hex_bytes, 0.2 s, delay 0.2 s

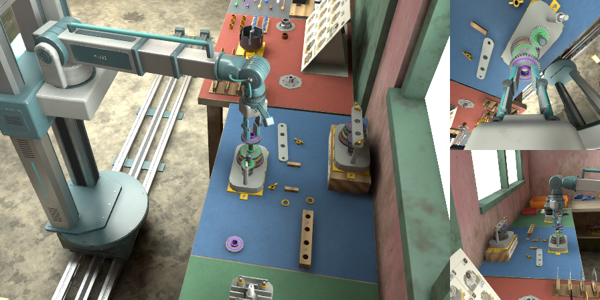R 81 976 1029, 0 100 0, -88 0 -47, 22. Camera 1134, 0 72 70, 100 0 0

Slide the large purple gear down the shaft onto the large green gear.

8088007FF800800800E58
